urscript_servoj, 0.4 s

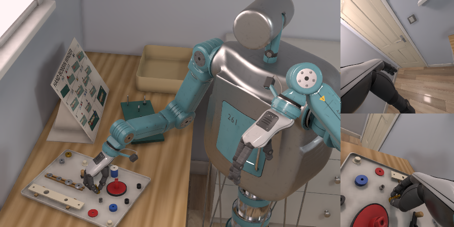R joints 5 20 0 107 10 -69 17, 460 -330 27, 0 0 -100, 98 -18 0, 2, tips 15 38 123, 24 55 125, 6 55 125. L joints 107 56 -52 116 84 -111 54, 426 267 504, 0 0 -100, -100 0 0, 96, tips 15 12 123, 21 -106 124, 4 -106 125. Torso joints 343. Base. Camera 1133 766 1188, -56 -62 -55, -76 65 5
servoj([0.0790, 0.3534, -0.0037, 1.8601, 0.1797, -1.1991, 0.3008]) # right
rq_move(250) # right
set_thumb([0.015, 0.038, 0.123]) # right
set_index([0.024, 0.055, 0.125]) # right
set_middle([0.006, 0.055, 0.125]) # right
servoj([1.8601, 0.9701, -0.9007, 2.0185, 1.4588, -1.9325, 0.9434]) # left
rq_move(0) # left
set_thumb([0.015, 0.012, 0.123]) # left
set_index([0.021, -0.106, 0.124]) # left
set_middle([0.004, -0.106, 0.125]) # left
set_torso([0.343])
set_base([0.000, 0.000, 0.0000])

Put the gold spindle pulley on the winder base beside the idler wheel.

servoj([0.0339, 0.3945, 0.0665, 2.0183, 0.2317, -1.3266, 0.3203]) # right
rq_move(255) # right
set_thumb([0.016, 0.046, 0.121]) # right
set_index([0.022, 0.049, 0.123]) # right
set_middle([0.006, 0.051, 0.122]) # right
